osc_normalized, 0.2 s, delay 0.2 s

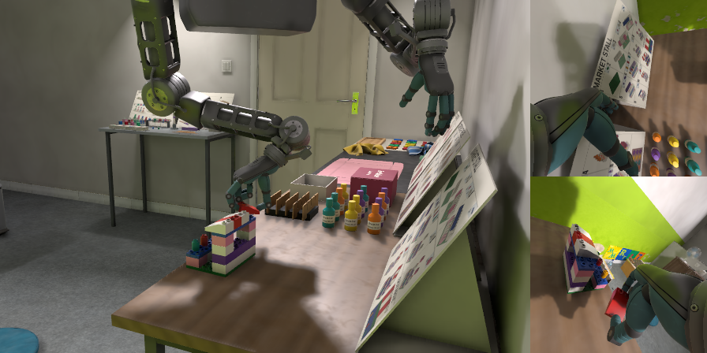R 163 -54 73, 1 -10 -99, -3 -99 10, 27, tips 15 18 109, 16 74 110, 6 45 62, -10 42 56. L 302 305 308, -46 0 -89, -89 0 46, 96, tips 15 12 123, 21 -106 124, 4 -106 125, -13 -107 122. Base. Camera 1121 -364 390, -91 34 -22, 34 94 2

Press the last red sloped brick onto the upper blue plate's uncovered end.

[0.053, -0.020, 0.029, 0.013, -0.009, 0.361, 0.76, 0.000, 0.000, 0.000, 0.000, 0.000, 0.000, 0.000, 0.000, 0.000, 0.000, 0.000, 0.000, 0.000, 0.000, 0.000, 0.000, 0.000, 0.000, -1.00, 0.000, 0.000, 0.000, 0.000, 0.000, 0.000, 0.000, 0.000, 0.000, 0.000, 0.000, 0.000, 0.000, 0.000, 0.000]
